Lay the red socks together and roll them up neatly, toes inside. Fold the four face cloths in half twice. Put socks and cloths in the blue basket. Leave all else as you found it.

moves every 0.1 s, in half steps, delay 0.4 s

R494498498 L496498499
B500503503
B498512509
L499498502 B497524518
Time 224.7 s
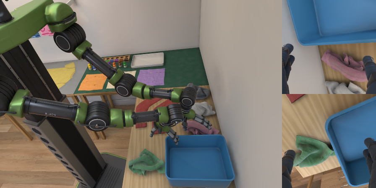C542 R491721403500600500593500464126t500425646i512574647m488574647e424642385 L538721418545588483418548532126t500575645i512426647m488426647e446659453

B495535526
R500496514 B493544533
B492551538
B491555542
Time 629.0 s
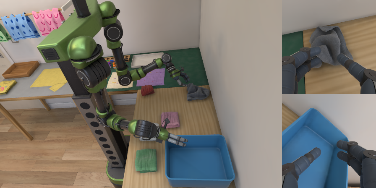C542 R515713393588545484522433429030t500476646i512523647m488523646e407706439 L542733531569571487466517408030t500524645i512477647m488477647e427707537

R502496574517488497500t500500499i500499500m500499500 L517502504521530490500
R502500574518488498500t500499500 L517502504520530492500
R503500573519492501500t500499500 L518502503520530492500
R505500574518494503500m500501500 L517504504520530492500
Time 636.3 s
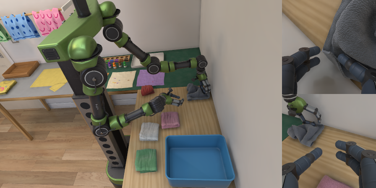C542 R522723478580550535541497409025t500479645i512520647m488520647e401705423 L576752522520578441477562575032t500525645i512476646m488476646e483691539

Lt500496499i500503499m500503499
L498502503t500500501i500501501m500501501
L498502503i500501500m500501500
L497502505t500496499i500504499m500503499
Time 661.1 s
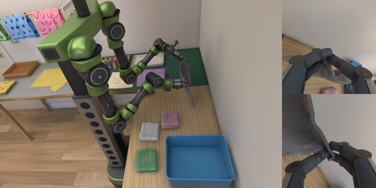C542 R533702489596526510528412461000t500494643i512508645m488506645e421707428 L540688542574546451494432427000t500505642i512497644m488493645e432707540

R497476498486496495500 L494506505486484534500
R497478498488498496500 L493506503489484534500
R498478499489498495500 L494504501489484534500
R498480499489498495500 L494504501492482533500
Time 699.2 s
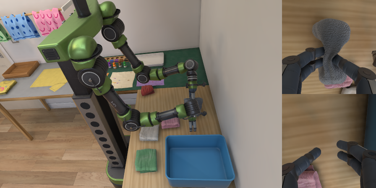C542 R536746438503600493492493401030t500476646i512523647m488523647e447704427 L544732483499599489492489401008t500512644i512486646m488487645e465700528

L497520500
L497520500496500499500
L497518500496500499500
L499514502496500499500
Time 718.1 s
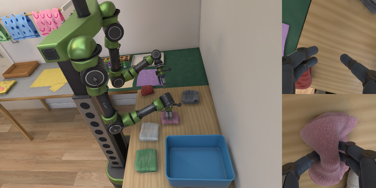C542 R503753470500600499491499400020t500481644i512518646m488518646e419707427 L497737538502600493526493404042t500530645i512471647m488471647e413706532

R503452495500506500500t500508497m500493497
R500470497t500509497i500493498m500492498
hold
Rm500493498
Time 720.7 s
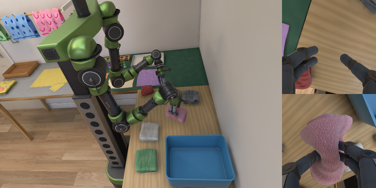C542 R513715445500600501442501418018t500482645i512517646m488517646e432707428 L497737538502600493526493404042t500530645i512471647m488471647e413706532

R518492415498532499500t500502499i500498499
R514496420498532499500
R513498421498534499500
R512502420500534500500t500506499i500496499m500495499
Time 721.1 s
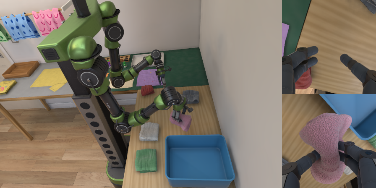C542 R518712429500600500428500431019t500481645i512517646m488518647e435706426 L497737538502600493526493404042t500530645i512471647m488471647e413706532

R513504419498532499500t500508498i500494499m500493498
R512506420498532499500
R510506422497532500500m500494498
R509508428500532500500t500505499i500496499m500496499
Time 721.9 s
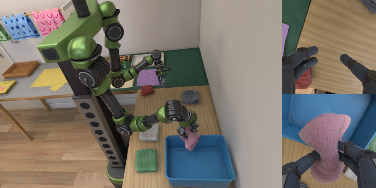C542 R523713400500600500407500464018t500482645i512517647m488517647e440705420 L497737538502600493526493404042t500530645i512471647m488471647e413706532

R504520476498520499500t500502500i500498500
R504528481500516500500
R504536483500514500500t500503499
R505546486500514500500t500503499
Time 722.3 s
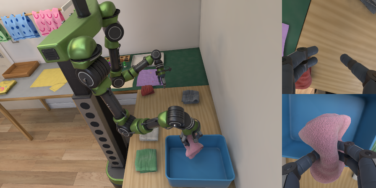C542 R525715390500600500402500482020t500481645i512517647m488518647e442705418 L497737538502600493526493404042t500530645i512471647m488471647e413706532

R504552488498514499500i500498499
R502558490498514499500
R501564491498514499500
R502568494500514500500t500502500m500498500
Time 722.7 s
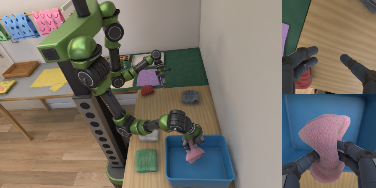C542 R526719386500600500400500493021t500480646i512518647m488518647e441705418 L497737538502600493526493404042t500530645i512471647m488471647e413706532

R501568496500514500500i500499500
R500548497
hold
hold
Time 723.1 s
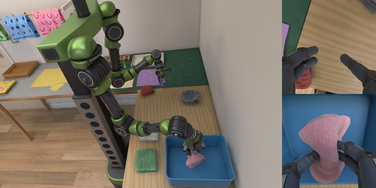C542 R527730384500600500400500502021t500480646i512518647m488518647e437706420 L497737538502600493526493404042t500530645i512471647m488471647e413706532

hold
hold
hold
R498510499
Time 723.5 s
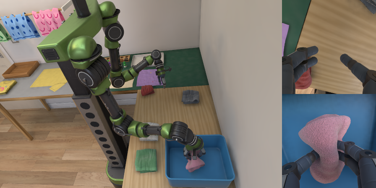C542 R528739384500600500400500508022t500479646i512518647m488518647e435706421 L497737538502600493526493404042t500530645i512471647m488471647e413706532

R500522497
R501530498
R504528498
R508520499
R516514499
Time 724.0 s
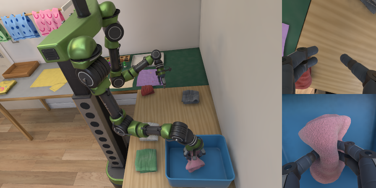C542 R528740383500600500400500508022t500479646i512518647m488518647e435706421 L497737538502600493526493404042t500530645i512471647m488471647e413706532

R523510499
R528508498
R533506498
R533506498
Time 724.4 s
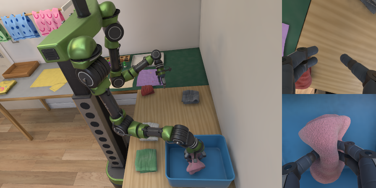C542 R529745383500600500400500508022t500479646i512518647m488518647e435706421 L497737538502600493526493404042t500530645i512471647m488471647e413706532

R531508497
R528510498
R526512498
R526512498
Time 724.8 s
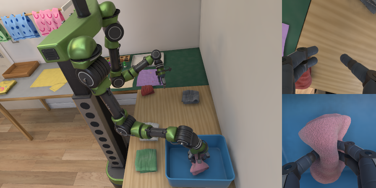C542 R534746383500600500400500508022t500479646i512518647m488518647e439705420 L497737538502600493526493404042t500530645i512471647m488471647e413706532

R524514500
R523514499
R523512499
R520512499
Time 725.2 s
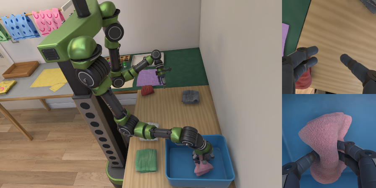C542 R539749382500600500400500508022t500479646i512518647m488518647e443704418 L497737538502600493526493404042t500530645i512471647m488471647e413706532

R518512498
R518510498
R516510499
R514510500
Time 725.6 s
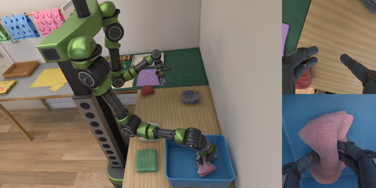C542 R544751382500600500400500508022t500479646i512518647m488518647e447703417 L497737538502600493526493404042t500530645i512471647m488471647e413706532

R512508501
R510506500
R507506500
R506504499i500498499
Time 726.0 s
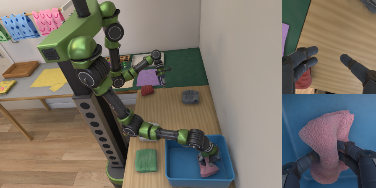C542 R547754382500600500400500508022t500479646i512518647m488518647e449702416 L497737538502600493526493404042t500530645i512471647m488471647e413706532

hold
R500500500
hold
hold
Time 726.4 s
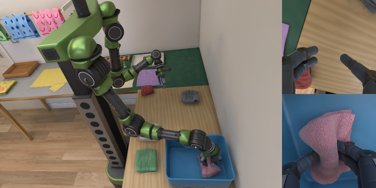C542 R549755381500600500400500508022t500479646i512518647m488518647e451702415 L497737538502600493526493404042t500530645i512471647m488471647e413706532

R499504502
R499506502
R499508502
hold
R498506499t500501499i500501500m500500499
Rt500498499i500503500m500503500
R497504500t500497499i500505500m500505500
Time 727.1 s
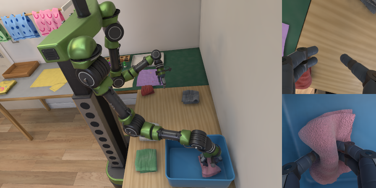C542 R550756381500600500400500508021t500479646i512518647m488518647e452701415 L497737538502600493526493404042t500530645i512471647m488471647e413706532

Rm500505500
Rt500498500i500505500
Rt500496500i500507501m500507501
Rt500496500i500507501m500507501
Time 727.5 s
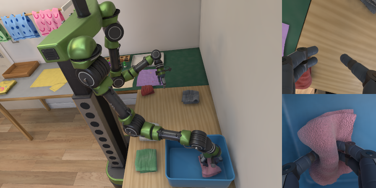C542 R550756381500600500400500508024t500478646i512519646m488519646e452701415 L497737538502600493526493404042t500530645i512471647m488471647e413706532

Ri500506501m500507501
Rt500499500i500505501
Rt500498500i500507500m500506500
Ri500506500m500506500
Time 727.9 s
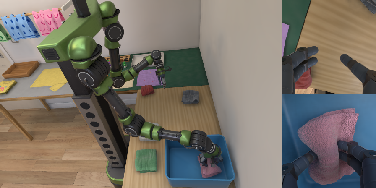C542 R550756381500600500400500508033t500474646i512524646m488524646e452701415 L497737538502600493526493404042t500530645i512471647m488471647e413706532

Rt500495500i500508500m500508500
Rt500497500
Rt500495500i500507500m500508500
Ri500506500
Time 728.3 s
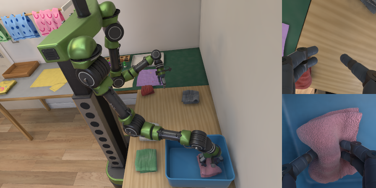C542 R550756381500600500400500508041t500471645i512530647m488529647e452701415 L497737538502600493526493404042t500530645i512471647m488471647e413706532

Rt500495500i500507500m500508500
Rt500496500i500506500
Rt500494500i500507500m500507500
Rt500496500i500506500
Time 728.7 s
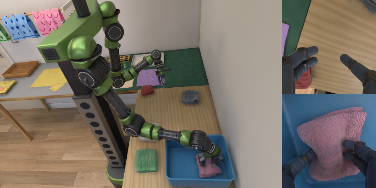C542 R550756381500600500400500508052t500467645i512536646m488536646e452701415 L497737538502600493526493404042t500530645i512471647m488471647e413706532

Rt500494500i500507500m500507500
Rt500496500
Rt500494500i500507500m500507500
Rt500496500m500505500
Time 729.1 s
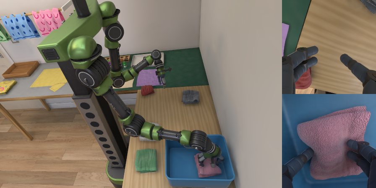C542 R550756381500600500400500508064t500461645i512542646m488542646e452701415 L497737538502600493526493404042t500530645i512471647m488471647e413706532

Rt500495500i500506500m500506500
hold
Rt500495500i500506500m500506500
Rt500496500
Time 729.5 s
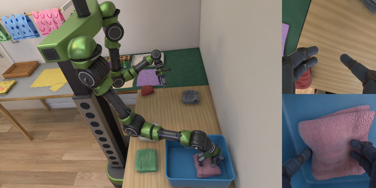C542 R550756381500600500400500508075t500455646i512548646m488548646e452701415 L497737538502600493526493404042t500530645i512471647m488471647e413706532

hold
Ri500501501
Ri500500501m500500501
Ri500499501m500499501
Ri500498500m500498501
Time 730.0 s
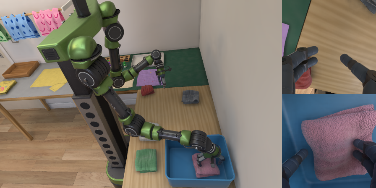C542 R550756381500600500400500508088t500449646i512554646m488554646e452701415 L497737538502600493526493404042t500530645i512471647m488471647e413706532

Ri500497500m500498500
Rm500497500
R498492499i500497500m500497500
R497484500i500497500m500497500
R497474500i500497500m500497500
R497466500i500499500m500499500
R494458501500498500500t500504500i500497500m500497500
R489450502500496500500t500501500i500499500m500499500
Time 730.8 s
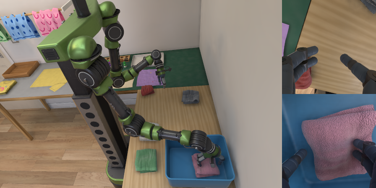C542 R549756381499600500400500508086t500449646i512552647m488552647e452701415 L497737538502600493526493404042t500530645i512471647m488471647e413706532

R486444502500494500500t500504500i500496500m500497500
R485436504500494500500t500501500i500499500m500499500
R481428506500494500500t500499500
R478420507500494500500t500499500
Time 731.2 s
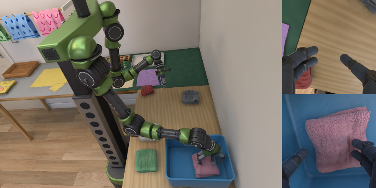C542 R549750382500600500400500507082t500450646i512550647m488550647e452702415 L497737538502600493526493404042t500530645i512471647m488471647e413706532

R475412507
R475412507500496500500
R481436506
R488466504
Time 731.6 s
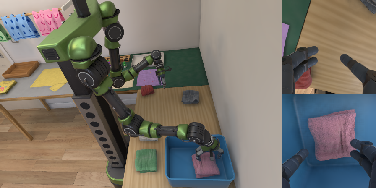C542 R546739382500600500400500504080t500451646i512548647m488549647e451702415 L497737538502600493526493404042t500530645i512471647m488471647e413706532

hold
hold
hold
R497494529500486500500
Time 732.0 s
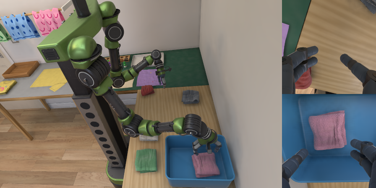C542 R543726383501600499400501501080t500451646i512548647m488549647e451702415 L497737538502600493526493404042t500530645i512471647m488471647e413706532

R495490560500474500500i500499500
R494488586500464500500m500499500
R492488592500464500500
R494490596500462500500
